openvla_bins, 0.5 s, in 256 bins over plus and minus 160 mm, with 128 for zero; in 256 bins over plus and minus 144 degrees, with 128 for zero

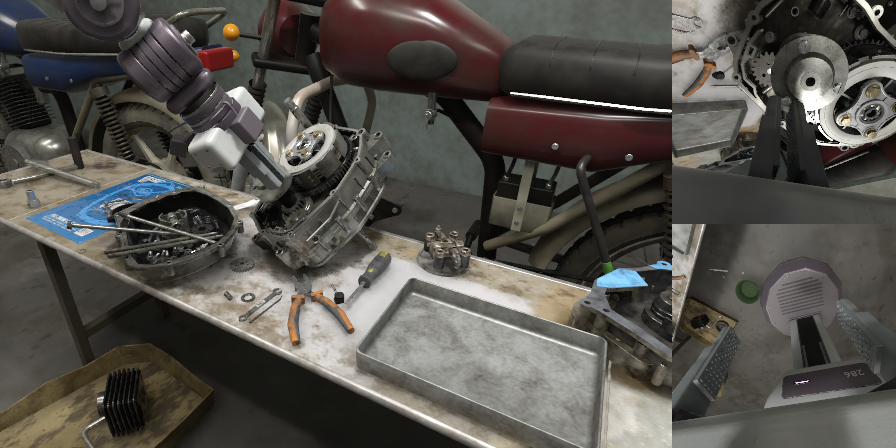R 9 -93 -11, 0 88 47, 29 45 -85, 104. L -83 -60 648, 54 58 61, 28 -81 52, 8. Camera 406, 0 -88 -47

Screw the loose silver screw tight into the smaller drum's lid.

128 128 128 128 128 128 255 124 133 128 155 157 159 12
